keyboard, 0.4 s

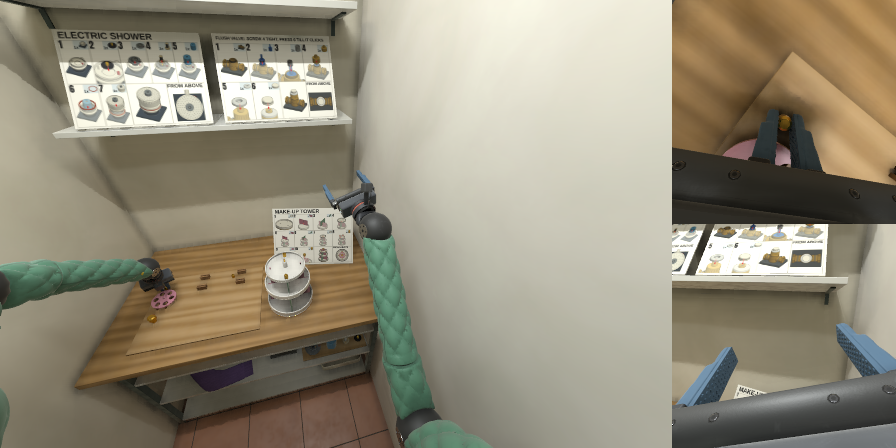R 23 319 665, -41 -24 88, 90 -26 34, 110. L -799 868 671, -23 93 29, 79 0 62, 14. Base. Camera 1714, 0 59 81, 100 0 0

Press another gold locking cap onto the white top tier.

L> d31 r63 s1 e6 x14
